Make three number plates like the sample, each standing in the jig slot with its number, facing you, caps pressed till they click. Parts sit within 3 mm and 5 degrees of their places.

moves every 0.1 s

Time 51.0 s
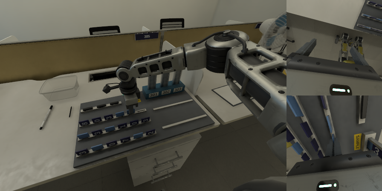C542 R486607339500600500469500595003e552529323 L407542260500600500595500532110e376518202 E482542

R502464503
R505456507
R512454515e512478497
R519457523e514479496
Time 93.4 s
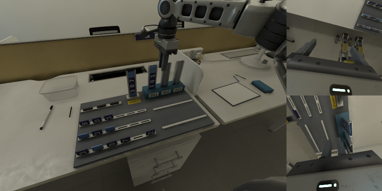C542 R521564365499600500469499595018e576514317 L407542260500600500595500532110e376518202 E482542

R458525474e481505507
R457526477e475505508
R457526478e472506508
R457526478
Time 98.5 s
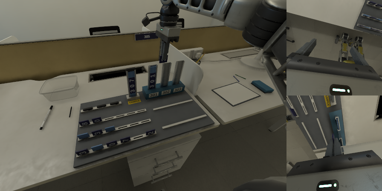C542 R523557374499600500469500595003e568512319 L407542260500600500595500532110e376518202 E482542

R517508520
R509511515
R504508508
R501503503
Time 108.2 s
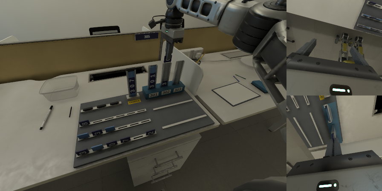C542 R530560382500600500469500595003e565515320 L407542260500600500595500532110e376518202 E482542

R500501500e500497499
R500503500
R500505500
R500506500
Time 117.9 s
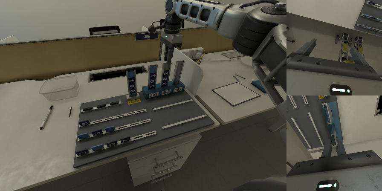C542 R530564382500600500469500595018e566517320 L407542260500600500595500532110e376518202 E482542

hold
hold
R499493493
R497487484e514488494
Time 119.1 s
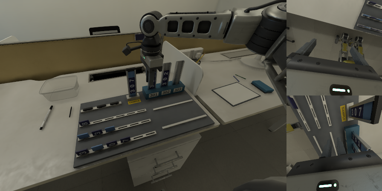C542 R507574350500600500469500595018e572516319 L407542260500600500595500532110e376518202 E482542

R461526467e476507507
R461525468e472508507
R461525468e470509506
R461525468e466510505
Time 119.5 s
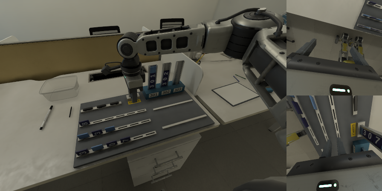C542 R491585336500600500469500595018e561519321 L407542260500600500595500532110e376518202 E482542

R461525468e465510503
R462525468e463510501
R463524469
R465523471
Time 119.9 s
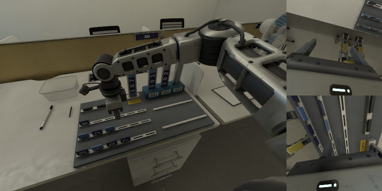C542 R473596321500600500469500595018e545523322 L407542260500600500595500532110e376518202 E482542

R473518477
R482512485
R491505493
hold
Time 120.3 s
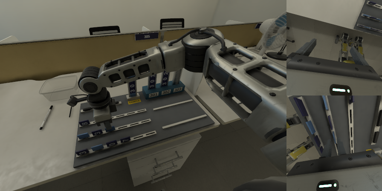C542 R466601315500600500469500595018e536527320 L407542260500600500595500532110e376518202 E482542

hold
hold
hold
R500507500
R500514500
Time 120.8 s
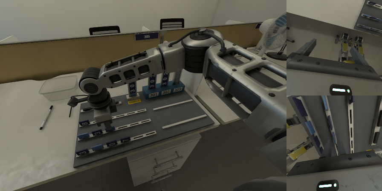C542 R466603315500600500469500595018e536528320 L407542260500600500595500532110e376518202 E482542

R500516500
R500514500
R500508500
hold
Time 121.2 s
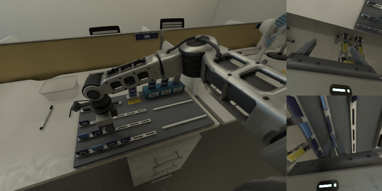C542 R466607315500600500469500595018e535531320 L407542260500600500595500532110e376518202 E482542

R500500500
R500500500500500500482
hold
hold
hold
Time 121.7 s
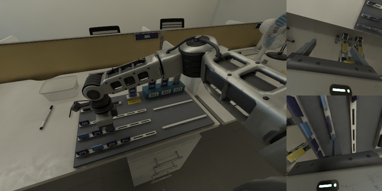C542 R466607315500600500469500595003e535531320 L407542260500600500595500532110e376518202 E482542

hold
hold
R500491500e502491500
R501480500
R502467502
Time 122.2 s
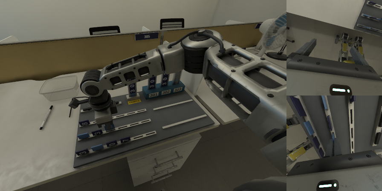C542 R466602315500600500469500595003e535528320 L407542260500600500595500532110e376518202 E482542

R506459506
R516461516
R526468525e528482502
R531474531e532487502
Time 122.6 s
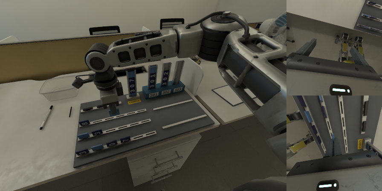C542 R472587321500600500469500595003e544520321 L407542260500600500595500532110e376518202 E482542

R534478533e532491501
R535480534e532492499
R535480534e529493498
R534479534e527494497
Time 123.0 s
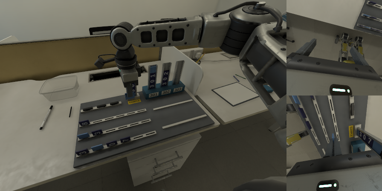C542 R489577338500600500469500595003e557517321 L407542260500600500595500532110e376518202 E482542

R534479534e524494496
R534480534e521495496
R535480534e518495496
R535480534e515495496
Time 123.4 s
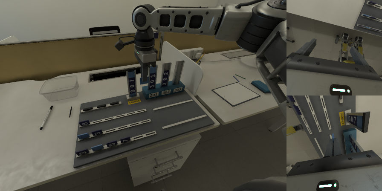C542 R501570350500600500469500595003e567515319 L407542260500600500595500532110e376518202 E482542

R535480534e512496496
R534480534e508496497
R534479534e504496498
R534480533e501497499
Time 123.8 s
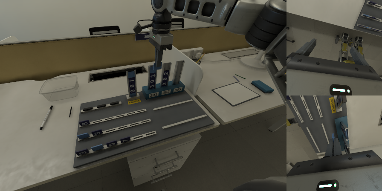C542 R518559367500600500469500595003e571513318 L407542260500600500595500532110e376518202 E482542

R532483533e496497500
R527492530e492499502
R520502526e489503503
R514510521
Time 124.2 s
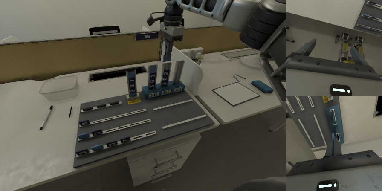C542 R529557379500600500469500595003e568513319 L407542260500600500595500532110e376518202 E482542

R508511515
R503507508
hold
hold
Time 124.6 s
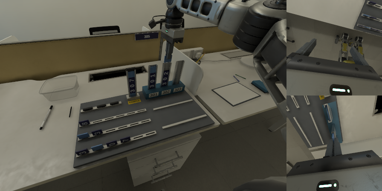C542 R530560382500600500469500595003e565515320 L407542260500600500595500532110e376518202 E482542

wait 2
R500501500
R500503500
R500505500
R500506500
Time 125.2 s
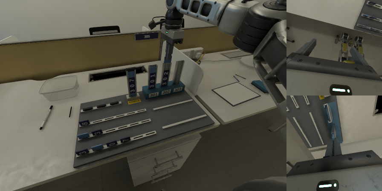C542 R530561382500600500469500595003e565515320 L407542260500600500595500532110e376518202 E482542

R500506500
R500505500
R500505500
R500506500
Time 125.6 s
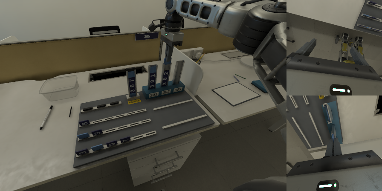C542 R530563382500600500469500595003e566516320 L407542260500600500595500532110e376518202 E482542

hold
R500502500
hold
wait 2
R501500500500500500515
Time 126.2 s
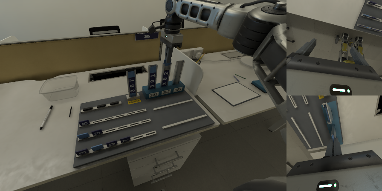C542 R530564382500600500469500595003e566517320 L407542260500600500595500532110e376518202 E482542

hold
hold
hold
hold
hold
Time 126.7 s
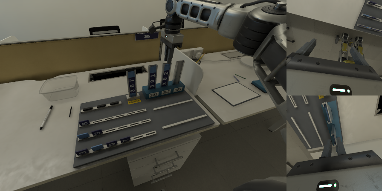C542 R530564382500600500469500595018e566517320 L407542260500600500595500532110e376518202 E482542

R499493493
R497487485
R492491472
R485501461e525494492
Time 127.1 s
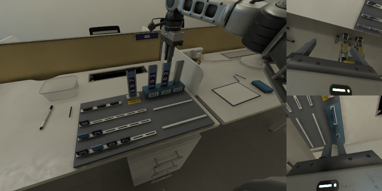C542 R528561376500600500469500595018e572515318 L407542260500600500595500532110e376518202 E482542

R478509456
R473513456
R469518459
R466520462
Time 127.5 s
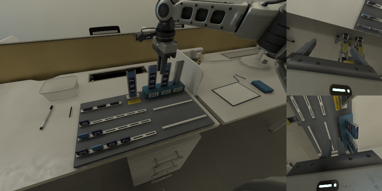C542 R518566358500600501469499595018e578515317 L407542260500600500595500532110e376518202 E482542

R465520463e489502504
R465520463e485501505
R465520464e481502506
R464520464e477505507
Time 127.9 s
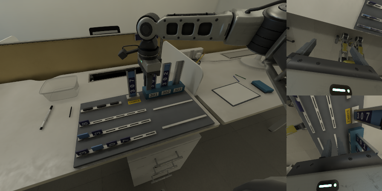C542 R505574344500600500469500595018e571516319 L407542260500600500595500532110e376518202 E482542

R465520464e476504506
R465520464e471506506
R465520464e469506505
R465520464e466507504
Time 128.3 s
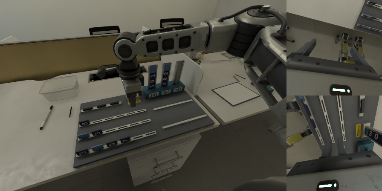C542 R488584326500600500469500595018e559518321 L407542260500600500595500532110e376518202 E482542

R465520464e464507502
R465520465e462508500
R465520465e461509498
R465519465e459509495
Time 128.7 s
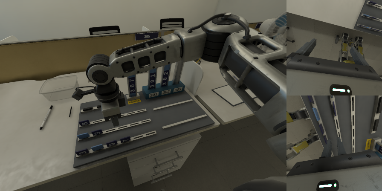C542 R473592311500600500469500595018e543521321 L407542260500600500595500532110e376518202 E482542

R467519466
R470518469
R477513476
R485509484
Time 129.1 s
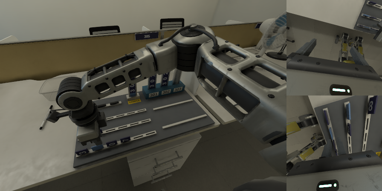C542 R461599298500600500469500595018e528526318 L407542260500600500595500532110e376517202 E482542

R492504492
hold
R500500500
hold
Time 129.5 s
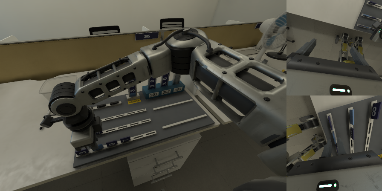C542 R459600295500600500469500595018e525527317 L407542260500600500595500532110e376518202 E482542

hold
hold
R500507500
R500513500
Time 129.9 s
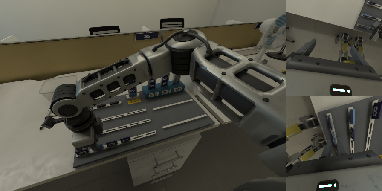C542 R459601296500600500469500595018e525527317 L407542260500600500595500532110e376518202 E482542

R500516500
R500514500
R500508500
R500503500
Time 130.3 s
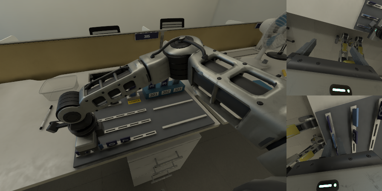C542 R459607295500600500469500595018e525531317 L407542260500600500595500532110e376518202 E482542

hold
R500500500500500500482
hold
hold
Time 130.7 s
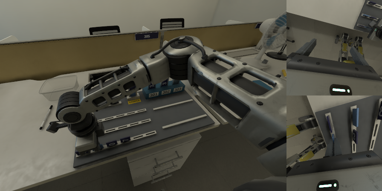C542 R459607295500600500469500595003e524531317 L407542260500600500595500532110e376518202 E482542

hold
hold
hold
R500489500
R501477501e504485501
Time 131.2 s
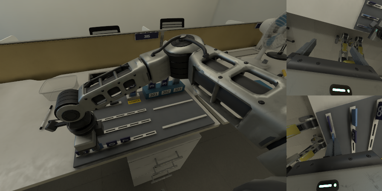C542 R459604296500600500469500595003e525530317 L407542260500600500595500532110e376518202 E482542

R504465504e509477502
R509458508e514476503
R520462520e529479507
R531472530e540485509
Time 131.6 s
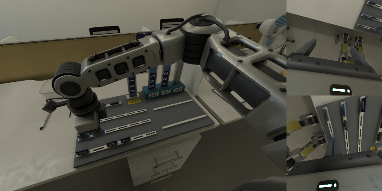C542 R465589302500600500469500595003e532521319 L407543260500600500595500532110e376518202 E482542

R537480536e544490508
R539483538e544492505
R538484538e544495503
R538484538e541495500
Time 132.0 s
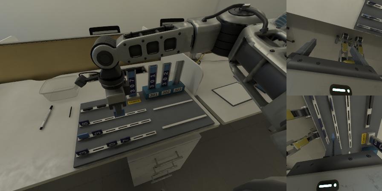C542 R479582316500600500469500595003e551517321 L407542260500600500595500532110e376518202 E482542

R538485538e538496498
R539485538e536497496
R538484538e533495494
R538483538
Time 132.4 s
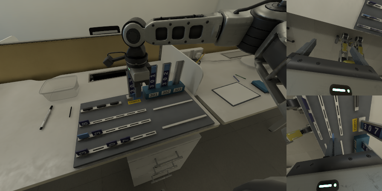C542 R497574334499600500468500595003e567515320 L407542260500600500595500532110e376518202 E482542

R538484538
R539484538
R539484538
R538484538
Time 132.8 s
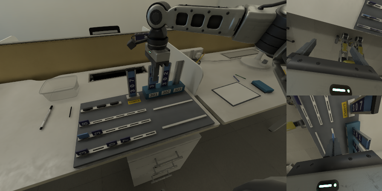C542 R512568349500600500469500595003e577516317 L407542260500600500595500532110e376518202 E482542

R538484538e511496495
R538484538e507495496
R538484538e503497498
R538484538e498497500
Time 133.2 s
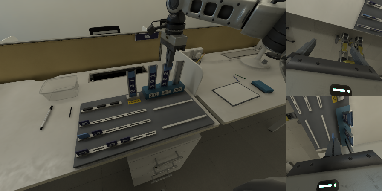C542 R530560367499600500469500595003e580515316 L407542260500600500595500532110e376518202 E482542

R538484538e493496502
R536486537e487497504
R530494533e483500506
R524503529
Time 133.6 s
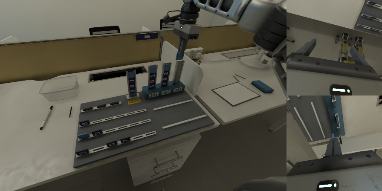C542 R544556382499600500469500595003e575514317 L407543260500600500595500532110e376518202 E482542

R515510523
R508512517
R504508509
R501503503
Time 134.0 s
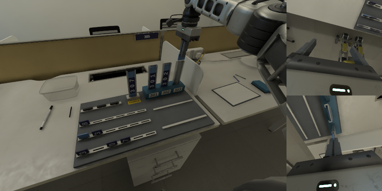C542 R548560388500600500469500595003e568516319 L407542260500600500595500532110e376518202 E482542

hold
hold
R500500500
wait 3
R500501500
R499503500
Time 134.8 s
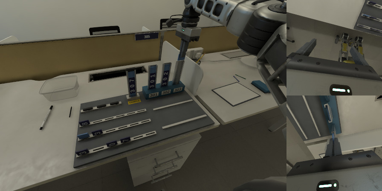C542 R548560388500600500469500595003e568516320 L407542260500600500595500532110e376518202 E482542

R500505500
R500506500
R500506500
R500505500
